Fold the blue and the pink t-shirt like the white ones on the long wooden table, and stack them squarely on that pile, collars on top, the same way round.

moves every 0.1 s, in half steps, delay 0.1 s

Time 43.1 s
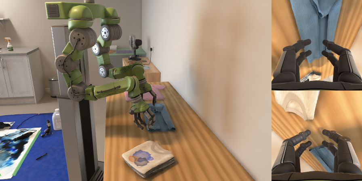C520 R512651516536593489421536550031t519476647i518523647m482523647r482476647e415608537 L521649585533594489594467499030t518523647i518477647m482477647r482524647e443604640

hold
hold
R499498517503506501500t500499500i500502500m500502500r500499500 L512498492501508502500t500502500i500498500m500498500r500501500
R500498532505512503500 L526498483503518503500
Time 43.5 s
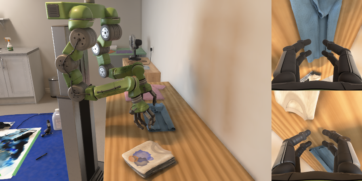C520 R512651517535593489422536551031t519476647i518523647m482523647r482476647e415608537 L522649584532594489595467497031t518523647i518477647m482477647r482524647e444604640

R502500539505516503500 L535500478504524505500
R505500541506518504500 L537500478506526504500
R504500545508520504500 L538500475506528504500
R504500545509522503500 L538500473506530504500
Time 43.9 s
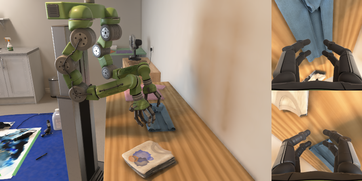C520 R513651525531594488428532562034t519476647i518525647m482525647r482475647e418608535 L529649579526596487593471479034t518525647i518475647m482475647r482524647e452605632

R502502546509522503500 L538500473504532505500
R503500543508522506500 L538498473504534505500
R503500543508524506500 L535500472506534504500
R505500542510526505500 L534500470506536504500
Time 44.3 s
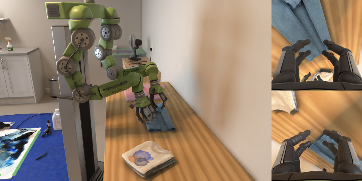C520 R513651534526596489439525575034t519476647i518525647m482525647r482475647e422608534 L537649573519597485587476456034t518525647i518475647m482475647r482524647e462604625

R505500541510526505500 L534502470506536506500
R504500537510526505500 L534500470506538506500
R503502535510526505500 L531502471506538506500
R504502532510526505500 L529502472506538506500
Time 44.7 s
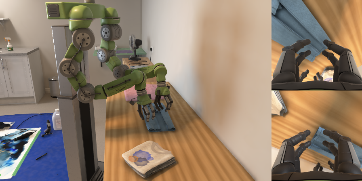C520 R515652542521597491454518587034t519476647i518525647m482525647r482475647e427609534 L544650567510598486573483434034t518525647i518475647m482475647r482524647e474600618

R505502530510526505500 L527502472506540506500
R506502525512528505500 L524502471506540506500
R507504521512528505500 L520504472506540506500
R507504517510528505500 L519506473506538506500
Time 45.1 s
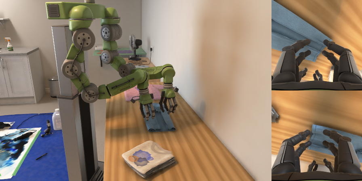C520 R516653548516599495472510595034t519476647i518525647m482525647r482475647e432609535 L549651561501599489552490415034t518525647i518475647m482475647r482524647e484596610

R507502515511528507500 L517506474506538506500
R506502511510526505500 L513506475506538506500
R507504508510524505500 L511504475504540505500
R506506504508520504500 L510506478504538505500
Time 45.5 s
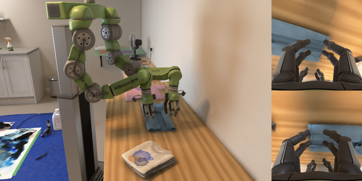C520 R518654550511599499490502599034t519476647i518525647m482525647r482475647e437609536 L552653556494600494526496404034t518525647i518475647m482475647r482524647e493590604

R506508500506512504500 L506506479506536504500
R506514498506504504500 L504506480506530504500
R507520496 L500512481504518501500
R506522492503498501500 L498518482504508499500
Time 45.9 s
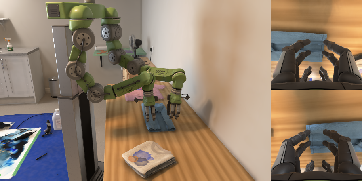C520 R519657550508600502495498600034t519476647i518525647m482525647r482475647e439610536 L554655551490599500506500400034t518525647i518475647m482475647r482524647e498586598

R507524489503498501500 L494526483505502496500
R506526487503500503500 L493528485504500494500
R506526487 L490534489
R506524487501500502500 L490532489503498495500
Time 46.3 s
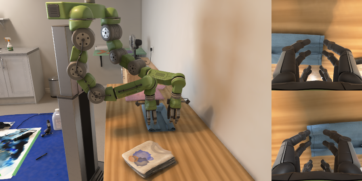C520 R521662547506600504495496600034t519476647i518525647m482525647r482475647e441611536 L553661548492600503505504400034t518525647i518475647m482475647r482524647e498587595

R506522485501500502500 L490530489
R505520488503500501500 L491526490503500497500
R502512493 L494516496
R499504498500500500500 L497504499
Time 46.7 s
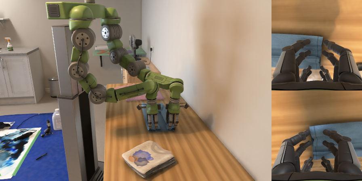C520 R522666545505600506495495600034t519476647i518525647m482525647r482475647e442611536 L551666546494600505505506400034t518525647i518475647m482475647r482524647e498588593

hold
hold
hold
hold
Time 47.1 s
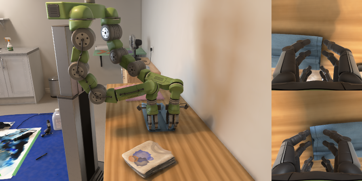C520 R522666545505600505495495600034t519476647i518525647m482525647r482475647e442611536 L551667546494600505505505400034t518525647i518475647m482475647r482524647e498588593

R498506501 L499504503
R498512501501500502500 L498512501499500498500
R498514501 L498516501
R500514500 L498514501
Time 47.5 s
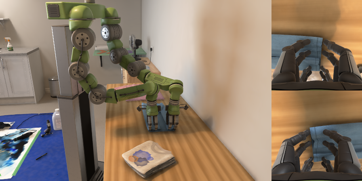C520 R522669545504600506495494600034t519476647i518525647m482525647r482475647e442611536 L551669546495600505505505400034t518525647i518475647m482475647r482524647e498589593

R500514500 L498512501499500498500
R498514501498500501500 L498514501
R498514501 L498514501
R498514501 L498512501
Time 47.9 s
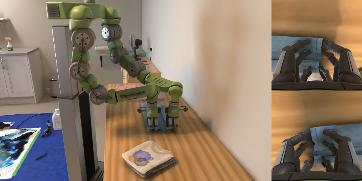C520 R522672544504600505495495600034t519476647i518525647m482525647r482475647e443612536 L551672546496600505505505400034t518525647i518475646m482475647r482524647e498590592

L498508501
R498506501501500502500
hold
Rt499500500
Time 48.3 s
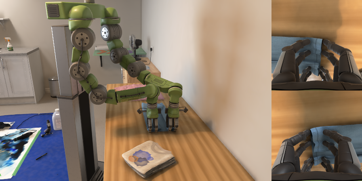C520 R522672545503600506495495600033t519475647i518525646m482525647r482475647e444612536 L551672546496600505505505400034t518525647i518475646m482475647r482524647e498590592

Rt499503500i500498500m500497500r500503500 L497504503t500497500i500502500m500503500r500497500
R497506503t500505500i500496500m500495500r500506500 L498504507t500495500i500504500m500505500r500495500
R496506508497500499500t500505500 L497504509497500499500t500495500r500495500
R497506509t500505500i500496500m500495500r500506500 L497504511t500495500i500504501m500505500r500495500
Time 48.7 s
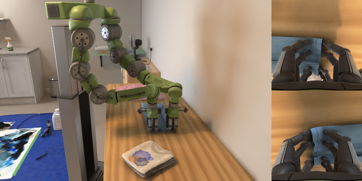C520 R522672545503600505495495600026t519480647i518522646m482521647r482480647e443612536 L551672547497600504505504400026t518520647i518478646m482478647r482520647e498590593

R497506509496500499500t500505500i500496501m500495500r500506500 L497504511496500501500t500495500i500504501m500505500r500495500
R497506509t500505500i500497501m500495500r500506500 L497506511t500495500i500504501m500505500r500495500
R497506509t500505500i500497501m500495500r500506500 L497506511498500501500t500495500i500504500m500505500r500494500
R497506509498500501500t500505500i500497501m500496500r500506499 L497506511497500499500t500495500i500504501m500505500r500494500
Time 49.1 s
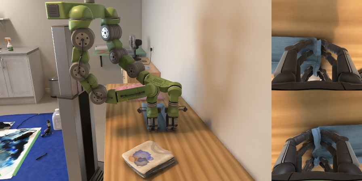C520 R522672547504600503495497600014t518486647i518515645m482515646r482486647e443612536 L551672548497600503505503400014t518514647i518484646m482484646r482515647e497592595

R496506508496500501500t500505500i500498501m500496500r500506499 L497506511t500495500i500503501m500504500r500494500
Rt500505500i500498502m500497501r500506500 L497506509498500501500t500495500i500503501m500504500r500494499
Rt500505500i500498502m500497501r500505500 Lt500495500i500503501m500504501r500494500
R498506501t500505500i500498502m500496501r500506500 Lt500495500i500503501m500504501r500494500
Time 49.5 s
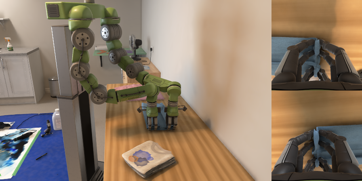C520 R522672548503600502495498600006t518490647i518512646m482512646r482490648e444612537 L551672549497600502505502400005t518509647i518488646m482488646r482510647e495593596

Rt500506500i500496501m500495500r500508499 Lt500494500i500503501m500504501r500494500
Rt500507500i500496501m500494500r500508499 Lt500494500i500504501m500506500r500493499
Rt500508499i500500501m500494499r500507498 Lt500493499i500501500m500507499r500492498
Rt500517492i500480491m500479490r500524488 Lt500490496i500511496m500512495r500486494
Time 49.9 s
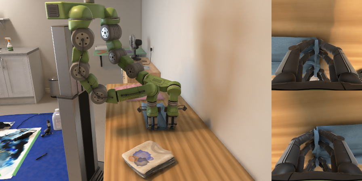C520 R522672548503600502495498600002t518493649i518511647m482510648r482491649e444612537 L551672549497600502505502400002t518506648i518488647m482489648r482508648e496593596

Rt500530481i500462475m500461474r500542471 Lt500476486i500531483m500532481r500467480
Rt500538471i500451460m500451459r500552455 Lt500466476i500545468m500546466r500454463
Ri500451461 Lt500464472i500548462m500549460r500451457
R496508499m500451460
Rr500550456
R496504499 L497502503
R496494501499500498500 L497492503499500503500
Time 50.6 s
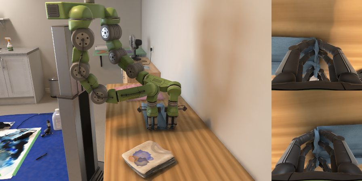C520 R522672548503600502495498600000t518495648i518511647m482510647r482493648e444612537 L551672549497600502505502400000t518505647i518489646m482490647r482506648e496593596

R496480501499500496500 L497480505
R496468506499500496500 L497468505
R496462508501500496500 L496460508501500502500
R495460510500500494500 L497458511
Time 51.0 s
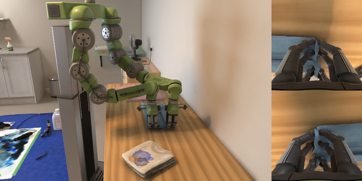C520 R522668549505600502495498600000t518495648i518511647m482510647r482493648e442611536 L551668550496600501505502400000t518504647i518489646m482490647r482507648e495592598

R497458511500500494500 L498458513499500503500
R496458514498500494500 L499458515499500503500
R497458518500500494500 L499460517499500503500
R496460520499500492500 L500460519499500503500
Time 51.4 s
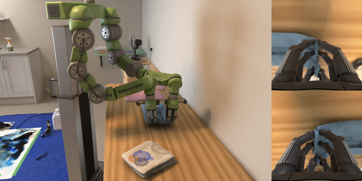C520 R522659551510600502495499600000t518495648i518511647m482510647r482493648e440610537 L551659553494600501505501400000t518504647i518489646m482490647r482507648e494591600

R497462522499500492500 L496462520499500504500
R497466522498500494500 L497464522
R497470522498500494500 L497468522
R496472520 L499472521501500502500
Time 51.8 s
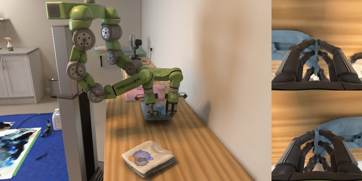C520 R521651556515599501495500600000t518495648i518511647m482510647r482493648e439609537 L551651557492600500505500400000t518504647i518489646m482490647r482507648e493589603

R497478518501500496500 L499478517499500503500
R499488509 L499488511
hold
hold
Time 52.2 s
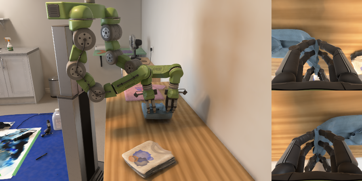C520 R521648558517598501495500600000t518495648i518511647m482510647r482493648e439609537 L551648560491600499505500400000t518504647i518489646m482490647r482507648e493588604

L497500499
hold
hold
B498504500
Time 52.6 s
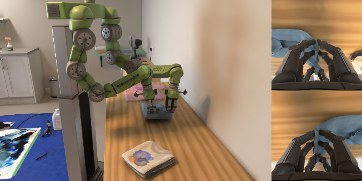C520 R521648558517599501495500600000t518495648i518511647m482510647r482493648e439609537 L551648559491600499505500400000t518504647i518489646m482490647r482507648e493588604

B495514500
B491526500
B487537500
B483546500
